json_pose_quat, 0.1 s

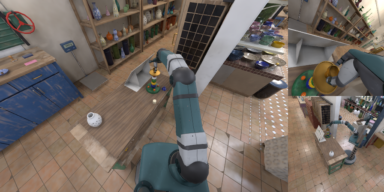R 789 169 292, 0 0 -100, 98 20 0, 26, tips 17 18 124, 14 75 125, 6 44 70. Base. Head 7 52. Camera 15 182 847, 61 7 -79, 12 -99 0
{"arm": {"position": [0.789, 0.169, 0.292], "rotation": [0.001, 0.631, 0.776, 0.001], "gripper": 0.026, "thumb": [0.017, 0.018, 0.124], "index": [0.014, 0.075, 0.125], "middle": [0.006, 0.044, 0.070]}, "base": [0.000, 0.000, 0.000], "head": [0.119, 0.903]}

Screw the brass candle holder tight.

{"arm": {"position": [0.789, 0.168, 0.292], "rotation": [-0.001, 0.631, 0.776, 0.000], "gripper": 0.030, "thumb": [0.010, 0.016, 0.124], "index": [0.021, 0.077, 0.125], "middle": [0.006, 0.044, 0.069]}}
